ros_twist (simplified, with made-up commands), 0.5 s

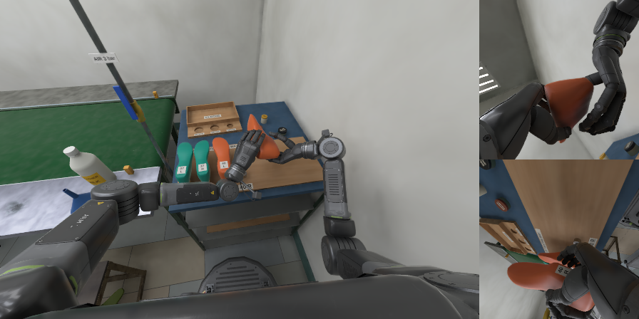R 519 -161 1017, 56 81 16, 2 17 -98, 64, tips 15 7 125, 21 87 126, 4 86 126, -13 86 122, -28 87 110. L 515 -119 1029, 86 -47 -20, -7 28 -96, 48, tips 16 -13 124, 21 -76 125, 4 -76 125, -12 -72 122, -28 -72 110. Base. Head -5 50. Camera 72 -8 1456, 64 -5 -77, -8 -100 0

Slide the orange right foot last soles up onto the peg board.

right_twist: {linear: {x: -0.005, y: -0.085, z: -0.045}, angular: {x: -0.19, y: -0.02, z: -0.05}}
right_gripper: {position: 0.071}
right_thumb: {thumb_x: 0.000, thumb_y: 0.002, thumb_z: 0.000}
right_index: {index_x: 0.000, index_y: -0.003, index_z: 0.000}
right_middle: {middle_x: 0.000, middle_y: 0.000, middle_z: 0.000}
right_ring: {ring_x: 0.000, ring_y: 0.000, ring_z: 0.000}
right_little: {little_x: -0.001, little_y: 0.006, little_z: -0.002}
left_twist: {linear: {x: 0.005, y: 0.017, z: 0.007}, angular: {x: 0.35, y: 0.03, z: 0.00}}
left_gripper: {position: 0.033}
left_thumb: {thumb_x: 0.000, thumb_y: 0.000, thumb_z: 0.000}
left_index: {index_x: 0.000, index_y: 0.000, index_z: 0.000}
left_middle: {middle_x: 0.000, middle_y: 0.000, middle_z: 0.000}
left_ring: {ring_x: 0.000, ring_y: 0.000, ring_z: 0.000}
left_little: {little_x: 0.000, little_y: 0.000, little_z: 0.000}
cmd_vel: {linear: {x: 0.000, y: 0.000}, angular: {z: 0.000}}
head: {pan: 0.00, tilt: 0.00}
